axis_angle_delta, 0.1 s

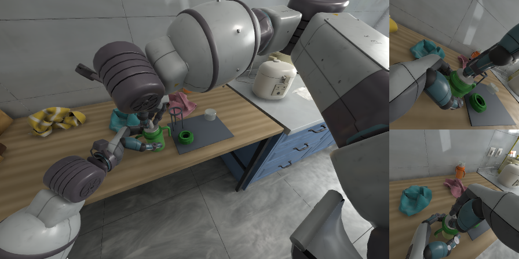R 626 -96 139, 28 23 -93, 61 -80 -1, 9, tips 21 38 153, 30 67 155, 6 69 154. L 630 -89 50, 0 -88 -48, -100 0 0, 60, tips 22 -13 153, 30 -94 154, 7 -94 154. Base. Camera 249 -43 429, 61 -38 -69, -53 -85 0

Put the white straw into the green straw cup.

right position: 0.0 0.0 -0.1; gripper: 0.8; thumb: 0.0 -0.1 0.0; index: 0.0 0.1 0.0; middle: 0.0 0.1 0.0
left position: 0.0 0.0 -0.1; rotation: 0.36 0.93 0.05 0.2; gripper: 4.6; thumb: 0.1 -2.8 -0.4; index: 0.0 1.7 -0.3; middle: -0.1 1.1 -0.2
base: 0.0 0.0 0.0
